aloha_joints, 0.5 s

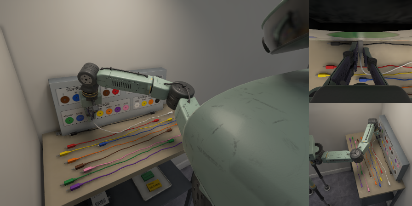R joints 28 104 -82 86 87 -89 59, 833 161 96, 32 0 -95, 2 -100 1, 12. Torso joints 611. Base. Camera 122 272 529, 74 -49 -46, -52 -85 7
[0.484, 1.809, -1.438, 1.508, 1.518, -1.551, 1.023, 0.10, 0.611, 0.000, 0.000, 0.000]

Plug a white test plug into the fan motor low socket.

[0.477, 1.805, -1.430, 1.486, 1.536, -1.567, 1.012, 0.00, 0.611, 0.000, 0.000, 0.000]
